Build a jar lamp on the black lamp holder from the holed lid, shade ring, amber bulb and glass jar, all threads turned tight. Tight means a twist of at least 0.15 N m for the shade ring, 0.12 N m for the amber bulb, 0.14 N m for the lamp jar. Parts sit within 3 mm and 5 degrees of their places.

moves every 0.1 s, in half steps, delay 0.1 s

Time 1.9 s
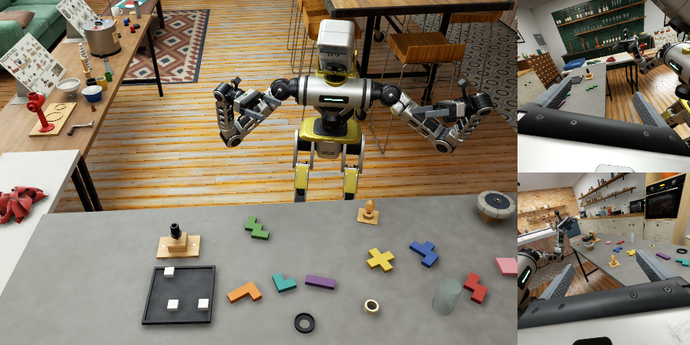C540 R507696573583507445445498416110e463759629 L631690553400507493497543590110e684749593

hold
R500494500 L500494500
R500482500e500482500 L500482500e500482500
R500466500e501466502 L500466500e500466500
R500454500e497454499 L500454500e502454499
R500452500e496454498 L500452500e503454498
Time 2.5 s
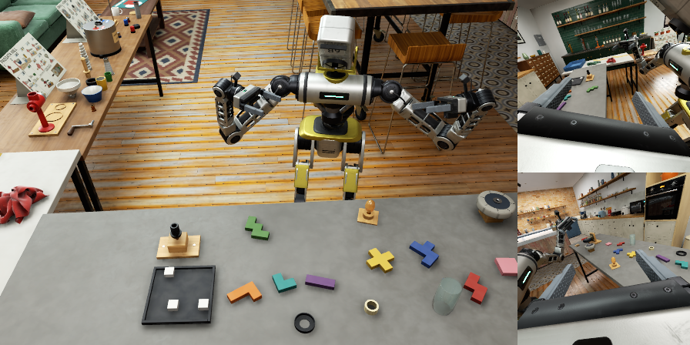C540 R507690573583507445445498416110e462755628 L631684553400507493497543590110e684744592

R500454500e496454498 L500454500e502456499
R500460500e500460500 L500460500e500460500
R500460500e500462500 L500460500e500462500
R500466500e504466502 L500466500e498466501
R500480500e509478503 L500480500e495478503
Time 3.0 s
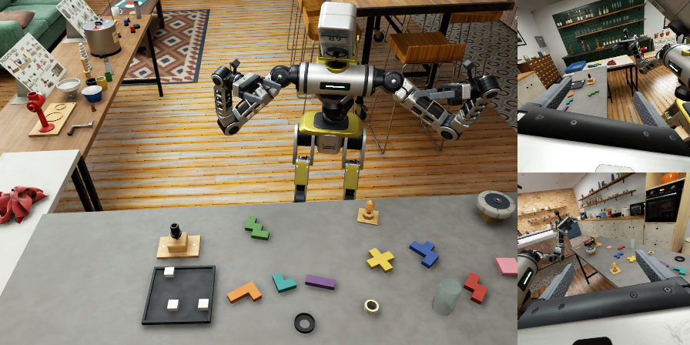C540 R507678573583507445445498416110e461743628 L631672553400507493497543590110e685732592

L500496500
hold
hold
hold
hold
R500500500 B504500501
